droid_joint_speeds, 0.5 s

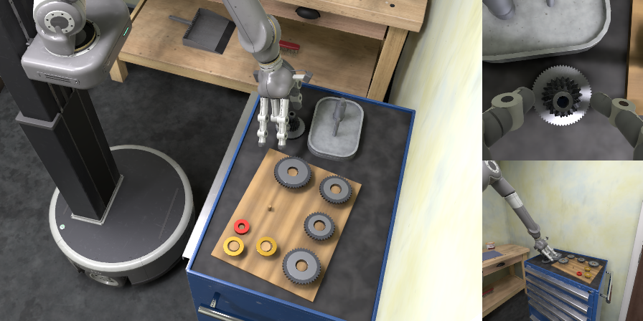R joints -24 38 -21 113 23 12 83, 655 32 67, 37 -8 -92, -19 -98 1, 59, tips 0 -42 176, 30 124 157, 0 40 178, -30 125 157. Torso joints 924. Base. Camera 739 -867 1210, -13 52 -84, 97 25 0

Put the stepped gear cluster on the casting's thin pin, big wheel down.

[-0.04, 0.04, -0.04, -0.02, 0.01, 0.02, 0.04, 0.61, 0.000, 0.000, 0.000, 0.000, 0.000, 0.000, 0.000, 0.000, 0.000, 0.000, 0.000, 0.000, 0.000, 0.000, 0.000, 0.000]
